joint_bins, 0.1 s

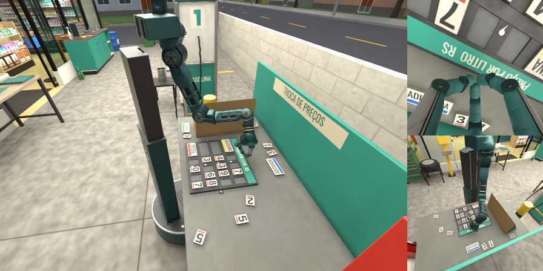R joints 43 15 88 -38 -87 -112, 338 -333 54, 2 -2 -100, 40 92 -1, 4, tips 0 -10 152, 10 6 152, -9 5 152. Torso joints 811. Base. Camera -264 -940 819, 37 71 -60, 88 -48 -2

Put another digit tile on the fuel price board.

120 134 118 129 136 128 4 128 127 129 128 128 128 128 128 128 128 128 128 128
